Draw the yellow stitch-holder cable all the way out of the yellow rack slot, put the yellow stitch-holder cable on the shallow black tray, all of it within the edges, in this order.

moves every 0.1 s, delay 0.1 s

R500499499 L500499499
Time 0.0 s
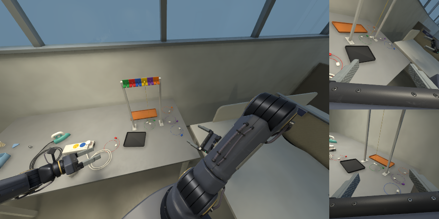C541 R546639355432516571566470569110e576552308 L411640324568532566573458446110e393557246

Re497500504
Re494501511
Re491502515
Re489502516
Re488503517
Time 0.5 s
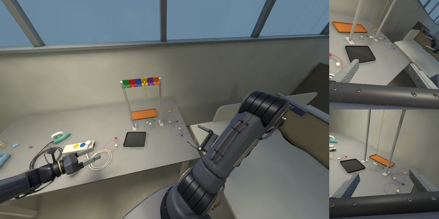C541 R546639355432516571566470569110e574553312 L411640324568532566573458446110e393557246

Re488504518
Re488505519
Re487506520
Re486507520
Re485508521
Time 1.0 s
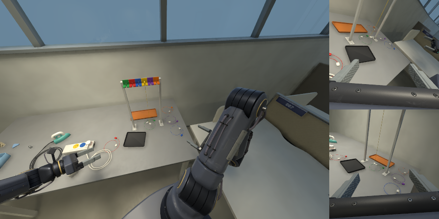C541 R546639354432516571566470569110e567554321 L411640324568532566573458446110e393557246

Re484510522
Re483512524
R500500499e482514525
R500499499500500500460e480515524
R492491504499501500460e481492500
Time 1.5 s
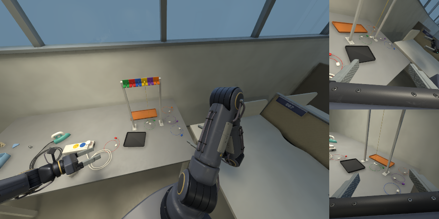C541 R546639354432516571566470569110e559560333 L411640324568532566573458446110e393557246

R481480512497503500460e483463466
R472471517496504499500e484444435
R468467519494505499460
R468468520494506499460
R468468520494506499464
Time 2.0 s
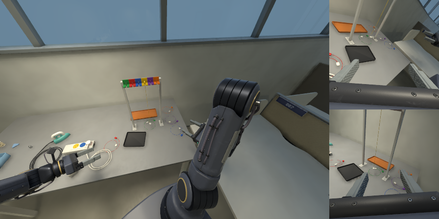C541 R534627362436522574569475567070e550543313 L411640324568532566573458446110e394557245

R469467521493506499500
R468466521493506499500
R467466523493506498500
R466465524492507498500
R466465524492507498500
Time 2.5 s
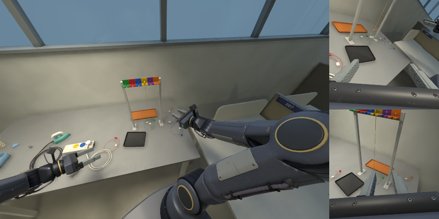C541 R517611374444532577576481563035e564539274 L411640324568532566573458446110e393557246

R465464523492508498500
R465466523491508499500
R466466524491508499500
R466467525491508499500
R467469524490509498500
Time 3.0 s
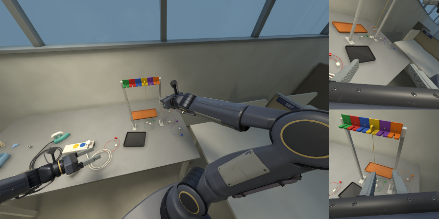C541 R499594387456545577583489554035e568541280 L411640324568532566573458446110e393557246

R465469525489510498500
R466471525488511498500
R468475525487512498500
R471479523486512498500
R475484521486513498500
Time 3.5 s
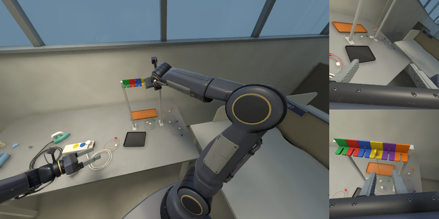C541 R481580400472564572592496539035e551537296 L411640324568532566573458446110e394557245

R480489518487513498500
R485496516488511498500
R489502516491508499500
R493505512495505500500
R498503506
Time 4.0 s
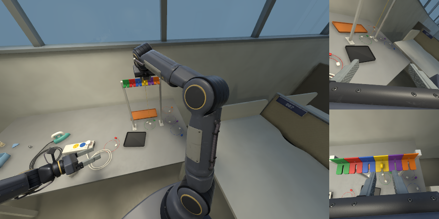C541 R472577409487578561598500522035e529539311 L411640324568532566573458446110e394557245

R501500500500500500500
hold
R501499499
R499502503
R497507508
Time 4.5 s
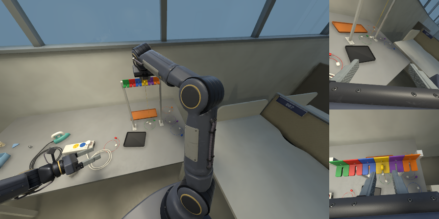C541 R472578410487579560598500521035e526540312 L411640324568532566573458446110e394557245

R495512511e493506513
R495515512
R497513511
R498511509
R499506505
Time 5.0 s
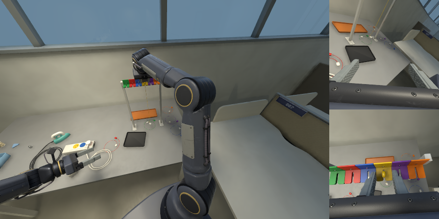C541 R469585416487579560598500521035e524543317 L411640324568532566573458446110e394557245

R500503502
hold
hold
R501499499500500500466
hold
hold
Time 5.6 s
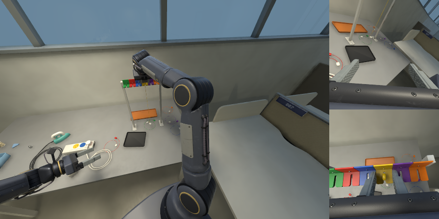C541 R469586417487579560598500521035e523543318 L411640324568532566573458446110e394557245

hold
hold
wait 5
R501499498
hold
R501498498
